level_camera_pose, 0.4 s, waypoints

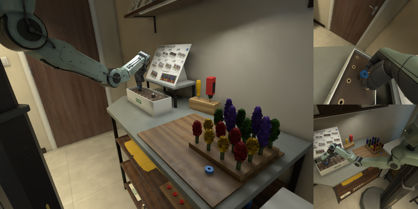R -161 324 1279, 0 100 0, -37 0 93, 13, tips 20 33 149, 21 78 151, 7 52 89, -13 48 80. Base. Camera 446, -3 35 93, 100 8 0
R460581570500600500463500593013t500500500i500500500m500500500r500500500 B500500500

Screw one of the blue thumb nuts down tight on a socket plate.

R459581570500600500495500600000t502517495i503479494m501500494r500500495 B500500499
